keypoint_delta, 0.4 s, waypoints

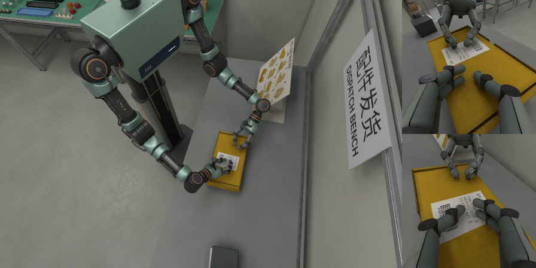R 42 974 360, 63 53 57, 74 -19 -65, 15, tips 0 -15 146, 12 14 147, -12 19 148. L 104 974 452, -56 50 -66, -67 19 71, 13, tips 0 16 146, 12 -14 146, -12 -15 147. Base. Camera 1076, -8 88 47, 100 9 0

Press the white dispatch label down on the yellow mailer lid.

R457502515502500498496502503t500501500i500500500m500494498 L500503500503501498497503505t500500500i500500500m500502500 B500500500
